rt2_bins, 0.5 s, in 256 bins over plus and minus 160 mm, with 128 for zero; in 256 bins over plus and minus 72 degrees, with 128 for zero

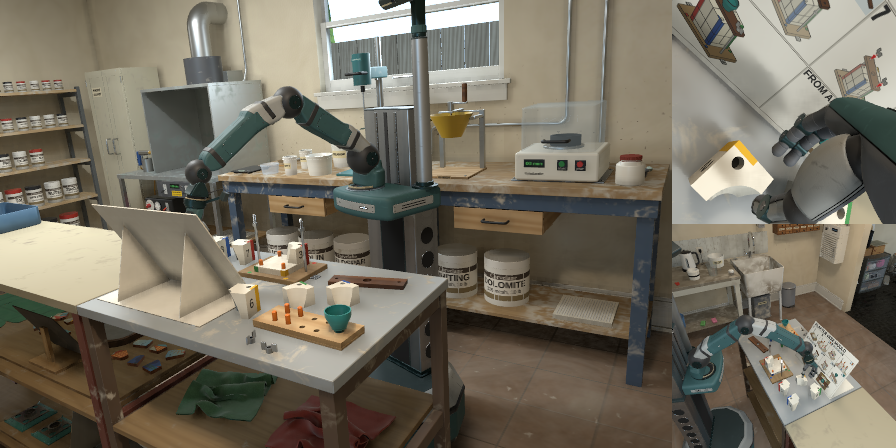R 665 -32 898, -35 -21 -91, 88 26 -39, 42, tips 16 19 124, 24 76 125, 7 76 125. Base. Camera 1182 1421 1346, -55 -79 -26, -81 59 -8

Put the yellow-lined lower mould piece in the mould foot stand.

0 122 128 127 124 112 135 148 128 127 128 128 127 128 128 127 129 128 128 128
